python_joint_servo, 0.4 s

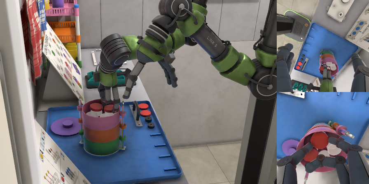R joints -35 26 72 -38 -108 -80, 544 31 162, -1 3 -100, -29 96 3, 16, tips 0 -33 146, 12 21 147, -12 -22 98. L joints -9 -2 136 -20 -97 -158, 441 200 306, 0 0 -100, 93 37 0, 126, tips 0 79 143, 12 -78 144, -12 -79 144. Torso joints 756. Base. Camera 660 1103 761, -18 -87 -45, -98 19 2
right.servo_j([-0.616, 0.454, 1.259, -0.668, -1.880, -1.403])
right.gripper.move(0.016)
right.move_thumb(0.000, -0.033, 0.146)
right.move_index(0.012, 0.021, 0.147)
right.move_middle(-0.012, -0.022, 0.098)
left.servo_j([-0.163, -0.041, 2.374, -0.343, -1.700, -2.753])
left.gripper.move(0.126)
left.move_thumb(0.000, 0.079, 0.143)
left.move_index(0.012, -0.078, 0.144)
left.move_middle(-0.012, -0.079, 0.144)
torso.move(0.756)
base.move(0.000, 0.000, 0.000)

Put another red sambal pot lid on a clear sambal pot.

right.servo_j([-0.616, 0.455, 1.247, -0.665, -1.871, -1.396])
right.gripper.move(0.013)
right.move_thumb(0.000, -0.032, 0.146)
right.move_index(0.012, 0.018, 0.147)
left.servo_j([-0.163, -0.039, 2.371, -0.342, -1.700, -2.753])
left.move_thumb(0.000, 0.080, 0.143)
left.move_index(0.012, -0.079, 0.144)
